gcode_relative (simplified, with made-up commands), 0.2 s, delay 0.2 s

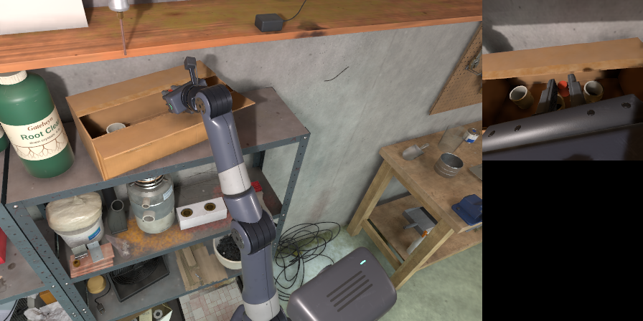R 475 -332 1657, 74 -54 -40, -52 -84 15, 21. Camera 115 400 2204, 13 -69 -71, -96 -26 8

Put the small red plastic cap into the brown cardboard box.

G91 G1 X-0.4 Y-0.1 Z-0.4 A0.0 B0.0 C0.0 S59.7
